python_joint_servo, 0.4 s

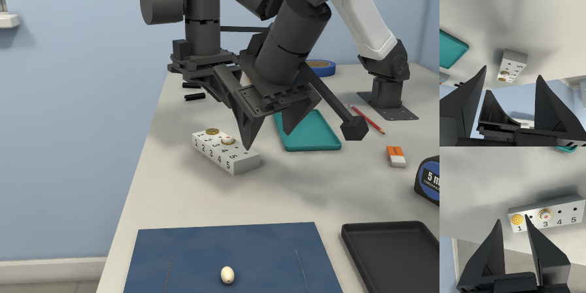R joints 26 41 58 81 92 -2, 423 -132 82, 2 -3 -100, -46 89 -3, 36. L joints 38 11 106 31 78 -15, 369 31 77, 28 -48 -83, 84 55 -3, 75. Camera 451 596 317, -2 -91 -41, -100 3 -3
right.servo_j([0.451, 0.707, 1.020, 1.408, 1.605, -0.029])
right.gripper.move(0.036)
left.servo_j([0.659, 0.196, 1.845, 0.546, 1.366, -0.263])
left.gripper.move(0.075)

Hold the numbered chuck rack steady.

right.servo_j([0.462, 0.719, 1.006, 1.409, 1.606, -0.030])
left.servo_j([0.670, 0.211, 1.845, 0.528, 1.359, -0.282])
